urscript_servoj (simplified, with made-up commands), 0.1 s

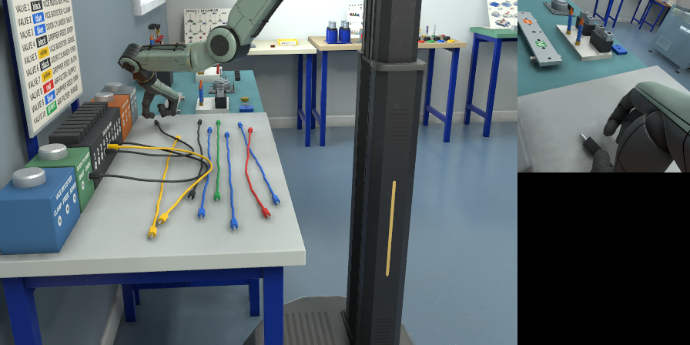R joints 29 32 54 -36 -89 121, 553 -414 876, 21 -17 -96, -80 -60 -7, 13, tips 22 34 129, 23 78 131, 8 53 89, -13 49 80. Torso joints 768. Base. Camera 275 1443 1357, -3 -94 -35, -100 4 -1
servoj([0.5110, 0.5637, 0.9452, -0.6228, -1.5507, 2.1084])
rq_move(227)
set_thumb([0.022, 0.034, 0.129])
set_index([0.023, 0.078, 0.131])
set_middle([0.008, 0.053, 0.089])
set_ring([-0.013, 0.049, 0.080])
set_torso([0.768])
set_base([0.000, 0.000, 0.0000])

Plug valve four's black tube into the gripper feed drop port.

servoj([0.5129, 0.5968, 0.8328, -0.6292, -1.4819, 2.1556])
set_ring([-0.013, 0.049, 0.079])
